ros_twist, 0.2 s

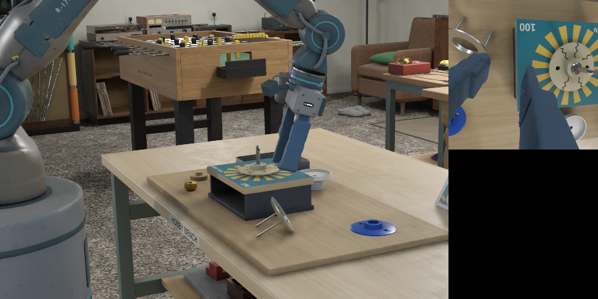R 540 -105 127, -25 17 -95, 27 96 10, 42. Camera -70 -1352 460, 36 91 -22, 93 -37 -4

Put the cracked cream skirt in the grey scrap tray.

twist: {linear: {x: -0.001, y: 0.184, z: 0.100}, angular: {x: -0.24, y: -1.17, z: 0.45}}
gripper: {position: 0.042}
